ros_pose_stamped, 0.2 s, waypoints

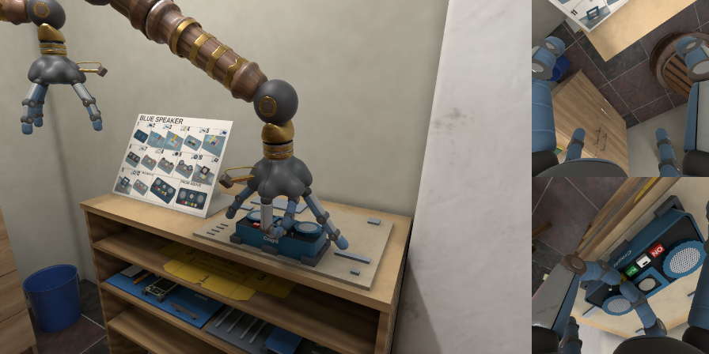R 539 -362 61, 14 -3 -99, 97 -20 14, 5, tips 0 -12 163, 138 0 164, 0 13 163, -135 0 167. L 610 296 261, 0 0 -100, 0 -100 0, 195, tips 0 110 179, 110 0 179, 0 -110 179, -110 0 179. Camera -52 -509 373, 91 29 -29, 30 -95 1
right_pose: {position: {x: 0.5386, y: -0.3616, z: 0.0612}, orientation: {x: 0.773, y: 0.630, z: 0.044, w: 0.055}}
right_gripper: {position: 0.0053}
right_thumb: {thumb_x: 0.0000, thumb_y: -0.0121, thumb_z: 0.1635}
right_index: {index_x: 0.1380, index_y: 0.0001, index_z: 0.1636}
right_middle: {middle_x: -0.0001, middle_y: 0.0127, middle_z: 0.1633}
right_ring: {ring_x: -0.1347, ring_y: -0.0001, ring_z: 0.1670}
left_pose: {position: {x: 0.6099, y: 0.2964, z: 0.2615}, orientation: {x: 1.000, y: 0.000, z: -0.001, w: 0.000}}
left_gripper: {position: 0.1954}
left_thumb: {thumb_x: 0.0000, thumb_y: 0.1098, thumb_z: 0.1788}
left_index: {index_x: 0.1099, index_y: 0.0000, index_z: 0.1788}
left_middle: {middle_x: 0.0000, middle_y: -0.1098, middle_z: 0.1788}
left_ring: {ring_x: -0.1098, ring_y: 0.0000, ring_z: 0.1788}

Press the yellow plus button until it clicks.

right_pose: {position: {x: 0.5391, y: -0.3615, z: 0.0634}, orientation: {x: 0.769, y: 0.636, z: 0.043, w: 0.053}}
right_gripper: {position: 0.0000}
right_thumb: {thumb_x: 0.0000, thumb_y: -0.0082, thumb_z: 0.1604}
right_index: {index_x: 0.1301, index_y: 0.0001, index_z: 0.1690}
right_middle: {middle_x: 0.0000, middle_y: 0.0073, middle_z: 0.1588}
right_ring: {ring_x: -0.1342, ring_y: -0.0001, ring_z: 0.1676}
left_pose: {position: {x: 0.6092, y: 0.2969, z: 0.2617}, orientation: {x: 1.000, y: 0.000, z: 0.000, w: 0.000}}
